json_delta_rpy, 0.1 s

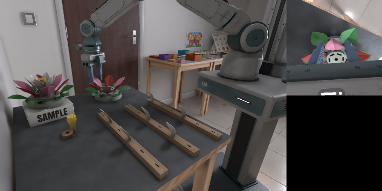R 630 -289 859, -2 2 -100, -72 -70 0, 47. Base. Camera 700 497 1080, -35 -86 -37, -93 36 2

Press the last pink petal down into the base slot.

{"arm": {"position": {"x": 0.0, "y": 0.0, "z": 6.1}}}
